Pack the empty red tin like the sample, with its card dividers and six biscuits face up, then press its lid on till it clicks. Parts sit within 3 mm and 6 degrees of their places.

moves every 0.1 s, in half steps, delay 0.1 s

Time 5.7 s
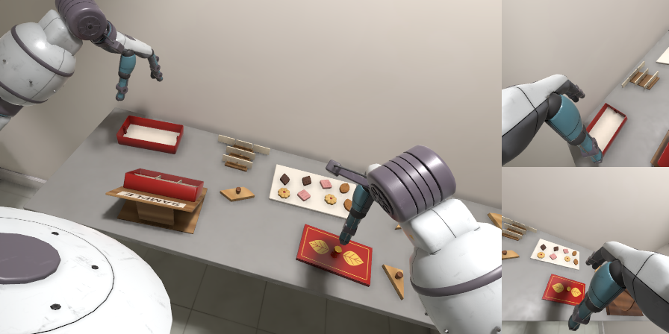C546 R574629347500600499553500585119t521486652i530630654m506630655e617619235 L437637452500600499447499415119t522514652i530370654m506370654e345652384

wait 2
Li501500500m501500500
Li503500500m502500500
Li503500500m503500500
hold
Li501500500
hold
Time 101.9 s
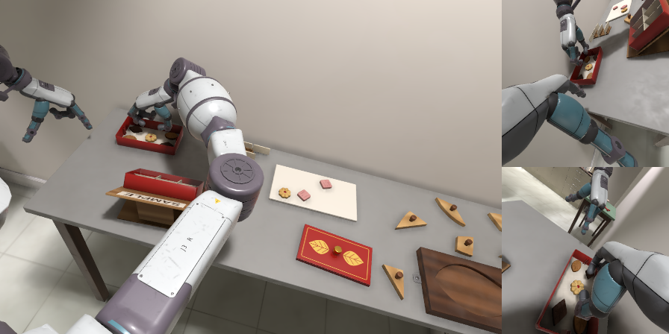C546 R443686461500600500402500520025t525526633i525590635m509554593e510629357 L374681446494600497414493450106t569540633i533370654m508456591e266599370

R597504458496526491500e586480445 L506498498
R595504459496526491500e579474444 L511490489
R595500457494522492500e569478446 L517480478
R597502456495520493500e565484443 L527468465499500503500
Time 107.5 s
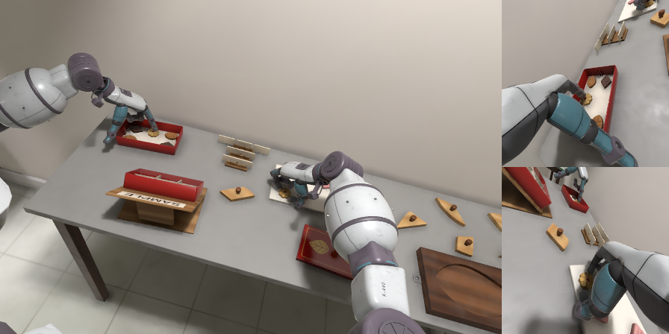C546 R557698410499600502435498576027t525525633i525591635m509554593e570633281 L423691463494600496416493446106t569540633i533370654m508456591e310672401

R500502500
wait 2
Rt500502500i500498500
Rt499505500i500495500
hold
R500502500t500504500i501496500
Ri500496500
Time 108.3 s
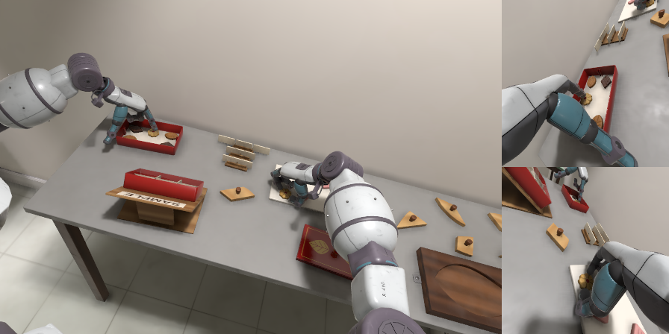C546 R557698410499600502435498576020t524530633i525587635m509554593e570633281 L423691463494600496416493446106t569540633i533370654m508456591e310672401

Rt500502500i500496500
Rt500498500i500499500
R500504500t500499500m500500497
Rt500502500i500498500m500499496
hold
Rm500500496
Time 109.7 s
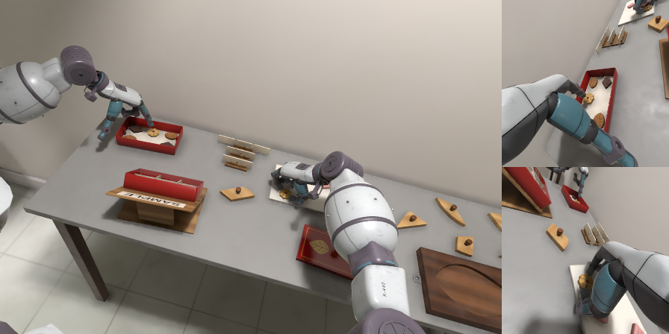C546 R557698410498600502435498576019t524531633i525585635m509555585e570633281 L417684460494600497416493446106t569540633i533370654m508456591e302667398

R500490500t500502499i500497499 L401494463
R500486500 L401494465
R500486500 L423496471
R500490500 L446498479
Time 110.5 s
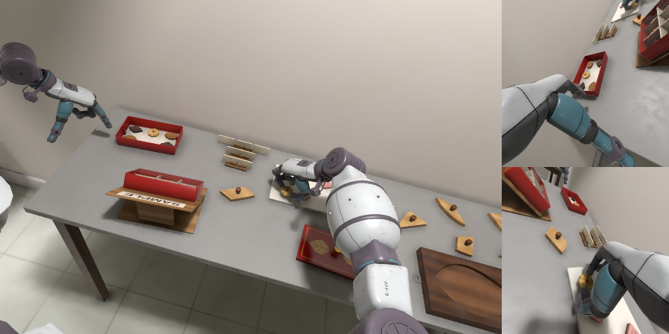C546 R557694410499600502435497576018t524531633i525584635m509555585e570631281 L387682449494600497416493446106t569540633i533370654m508456591e271635380

R498484501 L476498488e492358480
R500486500 L475498491e495392476
R496484502 L470498491
R474482511500496500500 L468498490
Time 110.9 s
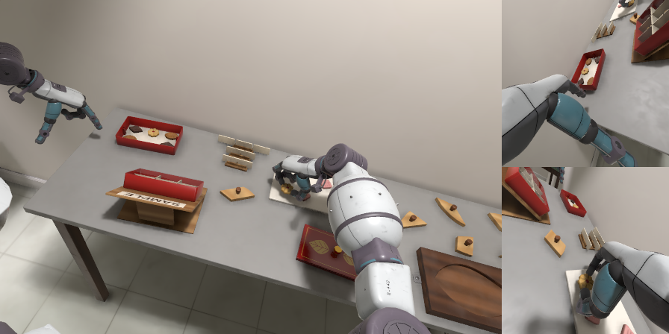C546 R557690410499600502435498576018t524531633i525584635m509555585e570630281 L380681446494600497416493446106t569540633i533370654m508456591e267601373

R450484520500494500500e495488524 L468498490
R428492530500492500500e491488536 L480500493
R415496535500490500500e487496542 L493500499
R407500538500490500500e484500550
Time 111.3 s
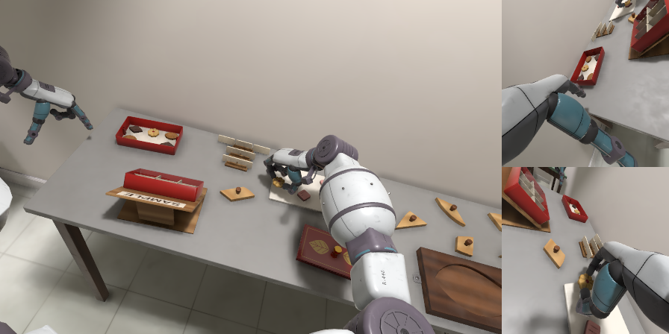C546 R544688415498600502432497573018t524531633i525584635m509555585e568628288 L375681444494600497416493446106t569540633i533370654m508456591e267593370

R406502539500490500500e482500551
R405502537500490500500e480500551
R403500538501492502500e477500555
R403500538501492502500e475500556 L500500500
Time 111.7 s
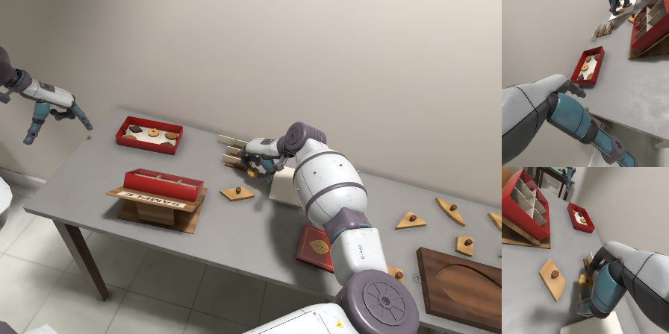C546 R526688422499600501427498568018t524531633i525584635m509555585e565628297 L375681444494600497416493446106t569540633i533370654m508456591e267594370

R406500539500492500500e473500554
R406502539500492500500e470500558
R406500539501492502500e467498557
R407502536500492500500e465500557
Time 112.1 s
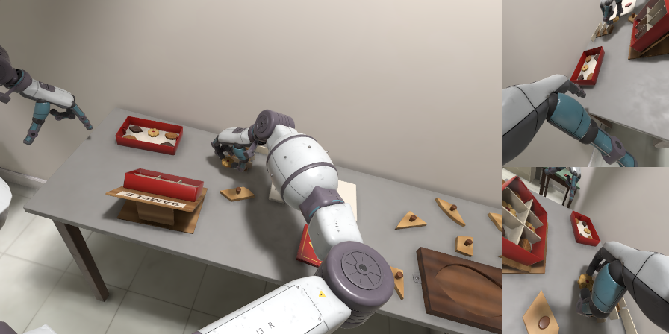C546 R502688432498600501422498563018t524531633i525584635m509555585e557627313 L375681444494600496416493446106t569540633i533370654m508456591e267594370

R405498537502494499500e462498559
R403500538500494500500e459498558
R406498539501494502500e455498559
R405502537e453500558
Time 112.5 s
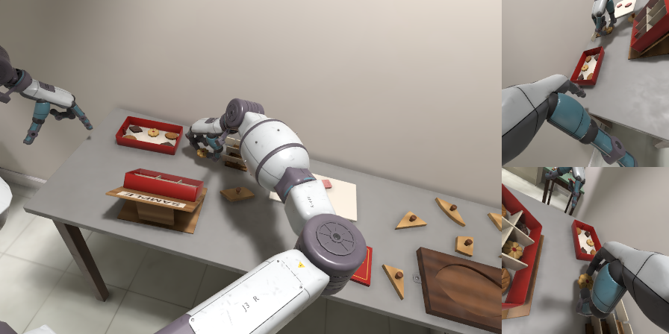C546 R482688440498600501419498559018t524531633i525584635m509555585e547627326 L375681444494600497416493446106t569540633i533370654m508456591e267594370

R406500539502496499500e448498558
R405502537502494499500e446500557
R405502537e443500556
R409502535501496502500e443500551
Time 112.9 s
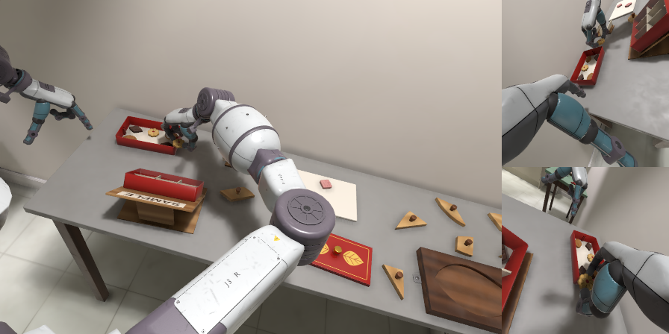C546 R461688449498600501417498556018t524531633i525584635m509555585e535627339 L375681444494600496416493446106t569540633i533370654m508456591e267594370

R413500536e441500550
R424502531502498499500e448500541
R435500527502498499500e453500534
R451500518e462502529
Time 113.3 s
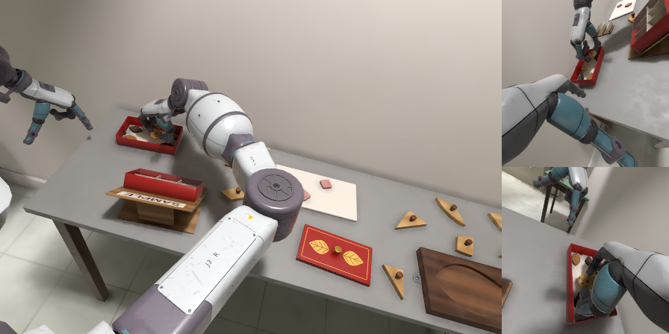C546 R443689456498600501416498554018t524531633i525584635m509555585e523627349 L375681444494600496416493446106t569540633i533370654m508456591e267594370

R465500514e472500520
R481500508
hold
hold
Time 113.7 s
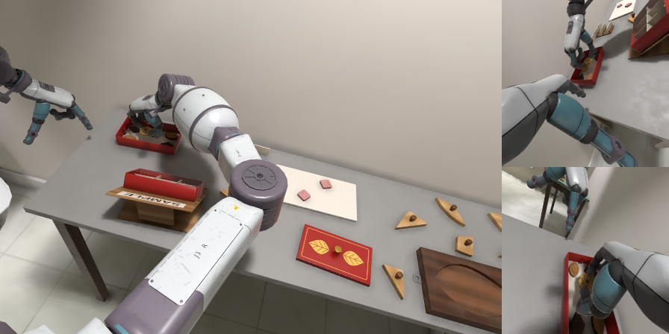C546 R436689459498600501416498554018t524531633i525584635m509555585e519627351 L375681444494600497416493446106t569540633i533370654m508456591e267594370

hold
R497510499500498500500
R497518499500496500500
R498526501
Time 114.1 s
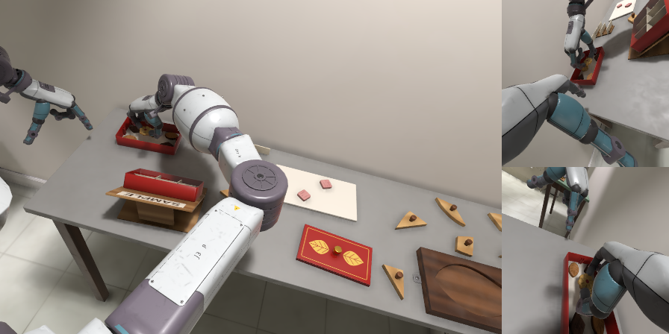C546 R436690458498600501415497553018t524531633i525584635m509555585e519628351 L375681444494600497416493446106t569540633i533370654m508456591e267594370

R500530500
R499534498
R500530500
R500524500e498510501
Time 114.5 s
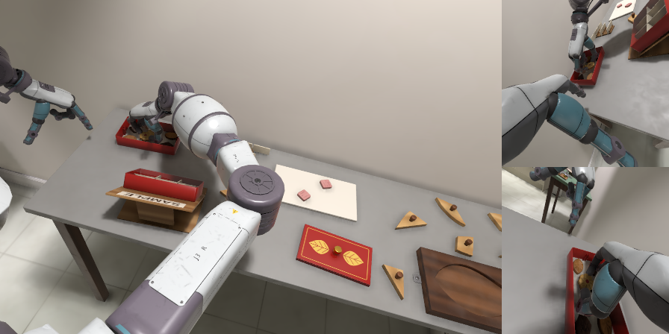C546 R436697458498600501415497553018t524531633i525584635m509555585e518633351 L375681444494600497416493446106t569540633i533370654m508456591e267594370

R500520500e498504501
R500510500
hold
hold
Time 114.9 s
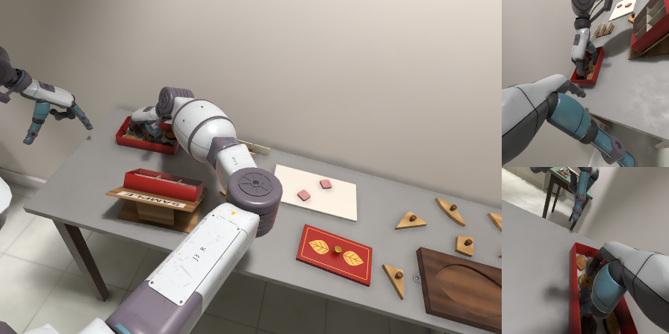C546 R436700458498600501415497553018t524531633i525584635m509555585e518633352 L375681444494600497416493446106t569540633i533370654m508456591e267594370

Rt500501500i500498499
Rt499500500i500499500
Rt500499500i500501500
hold
Rt501498500i500502500
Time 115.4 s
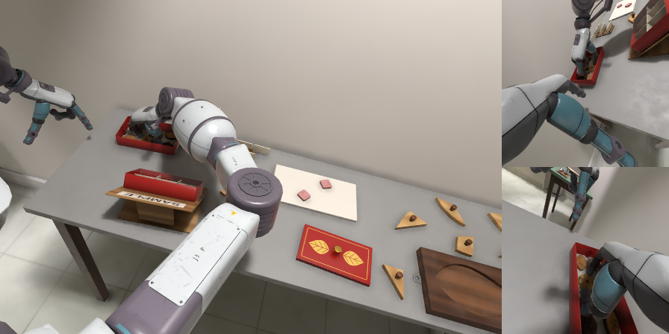C546 R436700458498600501415497553019t524530634i525585636m509555585e518633351 L375681444494600497416493446106t569540633i533370654m508456591e267594370

Rt500498500
Rt500497500i500502500
Rt500499500i500502500m500500503
Rm500500505
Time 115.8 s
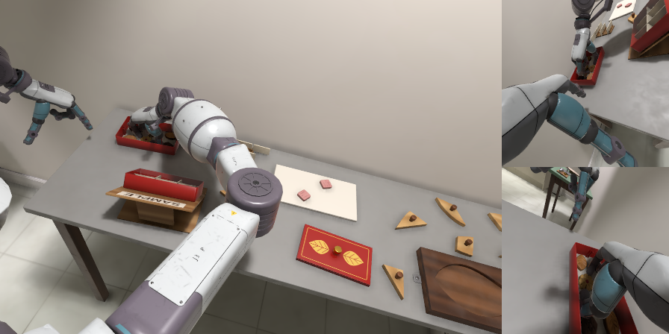C546 R436700458498600501415497553023t524528633i525587636m509555585e518633351 L375681444494600497416493446106t569540633i533370654m508456591e267594370

R500498500m500500506
R500488500m500500505
R500474500
R500452500
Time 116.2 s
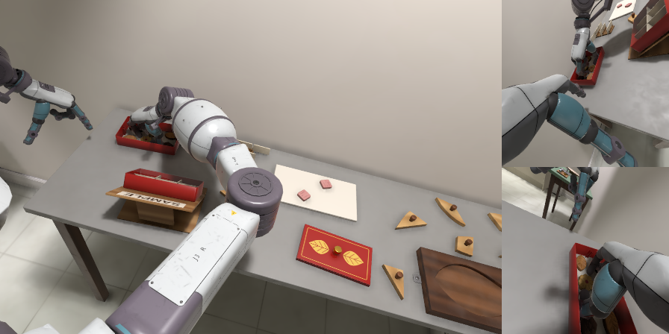C546 R436698459498600501415497553024t524528634i525589636m509555592e518632351 L375681444494600496416493446106t569540633i533370654m508456591e267594370

R502430499e507460497
R521432498503508503500e526460485
R553460493507522508500e557476464
R576486490509530511500e575490445
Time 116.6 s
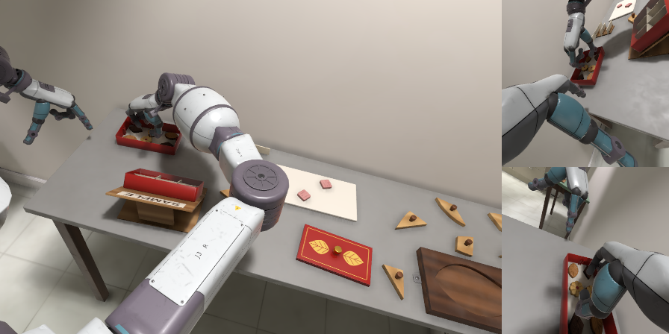C546 R439685458497600503418495556024t524528634i525589636m509555593e525625348 L375681444494600496416493446106t569540633i533370654m508456591e267594370

R584496489510534513500e576492438
R582496490509534511500e571486436
R582496490508534510500e561480443
R582496490507536506500 L504498494
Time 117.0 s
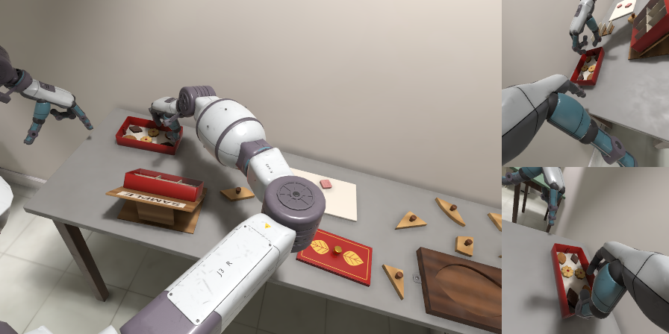C546 R457684456490599512435484575024t524528634i525589636m509555593e540621334 L375681444494600496416493446106t569540633i533370654m508456591e267594370

R585496491506536504500 L516492487499500503500
R587496490503536503500 L531486476497500503500
R587496490501538502500e534470456 L547482466497500503500
R571496495500532500500e522474469 L549482467498500505500
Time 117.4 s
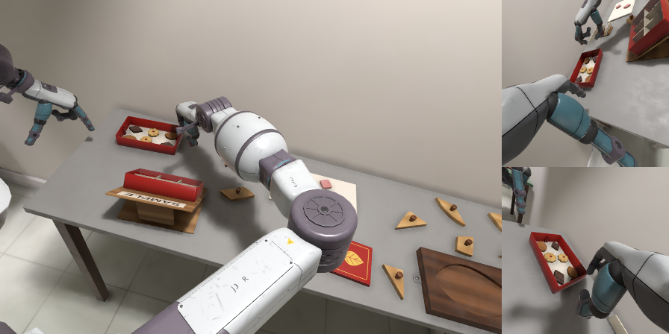C546 R476683454491598518459480589024t524528634i525589636m509555593e549615324 L380679440493600495416491446106t569540633i533370654m508456591e268597372

R549496497500522500500e515488479 L540486477
R533498497499516498500e510494487 L533492486497500503500e507554527
R530500499497514499500e507494491 L530492490e512516523
R532498498497512499500 L531492492e524464521
